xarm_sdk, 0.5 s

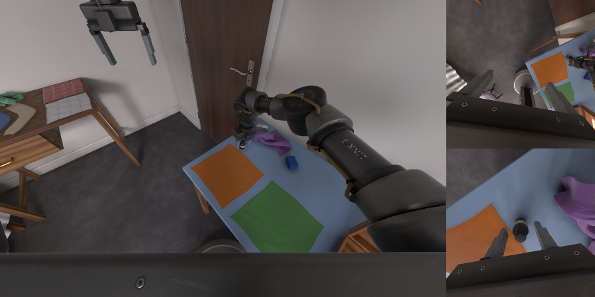R 642 -107 31, 0 0 -100, 42 -91 0, 56. L 601 265 469, 0 0 -100, 0 -100 0, 110. Base. Head 0 52. Camera 126 0 649, 62 0 -78, 0 -100 0
right.set_servo_cartesian([642.4, -107.4, 31.2, -179.9, 0.0, 24.8])
right.set_gripper_position(431)
left.set_servo_cartesian([601.2, 265.4, 468.7, -180.0, 0.0, 0.0])
left.set_gripper_position(850)
base.move(0.0, 0.0, 0.0)
head.move(-0.1, 51.6)

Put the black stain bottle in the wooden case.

right.set_servo_cartesian([642.7, -107.0, 31.7, -179.9, 0.1, 24.8])
right.set_gripper_position(337)
left.set_servo_cartesian([601.3, 265.5, 468.6, -180.0, 0.0, 0.0])
head.move(0.0, 51.6)
